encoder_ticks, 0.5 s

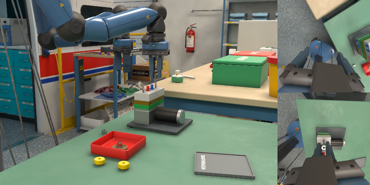R joints -25 25 81 0 -105 -45, 536 -6 177, 1 0 -100, 94 -34 0, 16. L joints -8 -1 116 0 -113 26, 415 169 178, 3 0 -100, 31 -95 1, 94. Torso joints 801. Base. Camera 387 -1166 347, 7 98 -20, 100 -7 0
1767,2328,2969,2049,851,1530,16,1958,2032,3372,2047,758,2341,94,801,0,0,2048

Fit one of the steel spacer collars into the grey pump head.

1768,2330,2952,2051,862,1524,9,1959,2032,3371,2047,758,2341,94,801,0,0,2048
